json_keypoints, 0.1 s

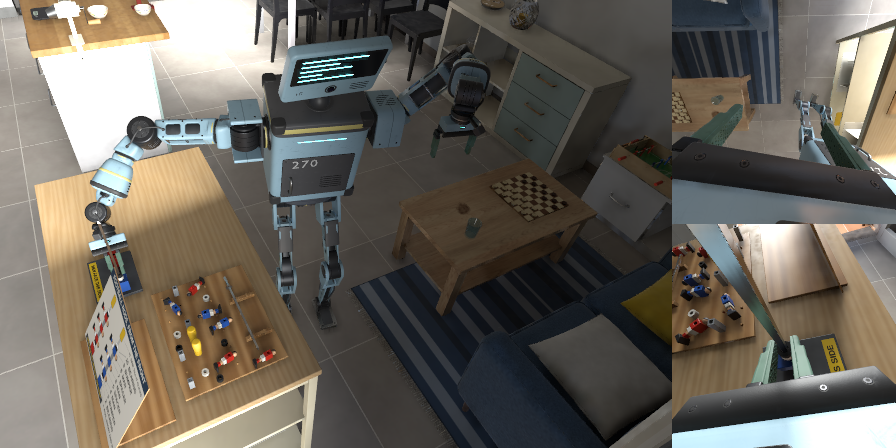R 281 -720 97, 71 18 -68, 25 -97 1, 19. L 333 367 513, 0 0 -100, 0 -100 0, 110. Base. Camera 1423 -359 1403, -67 23 -71, 25 97 8
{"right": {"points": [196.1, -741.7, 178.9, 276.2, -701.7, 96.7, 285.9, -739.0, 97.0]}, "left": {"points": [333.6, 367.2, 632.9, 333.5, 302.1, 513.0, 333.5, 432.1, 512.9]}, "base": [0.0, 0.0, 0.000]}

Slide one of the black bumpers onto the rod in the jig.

{"right": {"points": [197.0, -741.7, 178.8, 274.8, -695.3, 95.9, 287.7, -745.3, 96.1]}, "left": {"points": [333.9, 366.6, 633.0, 333.8, 301.6, 513.0, 333.7, 431.6, 513.0]}, "base": [0.0, 0.2, 0.000]}
